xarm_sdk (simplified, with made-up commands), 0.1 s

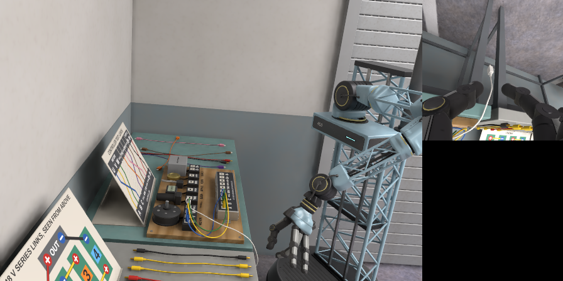R 607 341 795, 59 0 -81, -5 100 -3, 29, tips 0 -27 176, 30 125 157, 0 25 178, -30 121 161. Base. Camera 1379 1370 1612, -40 -86 -32, -92 39 8
arm.set_servo_cartesian([607.0, 340.5, 795.4, -177.8, 35.8, -176.0])
arm.set_gripper_position(162)
arm.move_thumb(0.0, -27.3, 175.9)
arm.move_index(30.3, 124.5, 157.1)
arm.move_middle(0.0, 25.1, 177.7)
arm.move_ring(-30.3, 120.6, 160.6)
base.move(0.0, 0.0, 0.0)

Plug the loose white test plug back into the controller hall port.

arm.set_servo_cartesian([605.3, 338.3, 788.5, -179.8, 39.3, -181.4])
arm.set_gripper_position(166)
arm.move_thumb(0.0, -27.7, 176.1)
arm.move_index(30.3, 125.0, 157.2)
arm.move_middle(0.0, 25.5, 177.8)
arm.move_ring(-30.3, 124.9, 156.4)
base.move(-0.1, 0.0, 0.0)
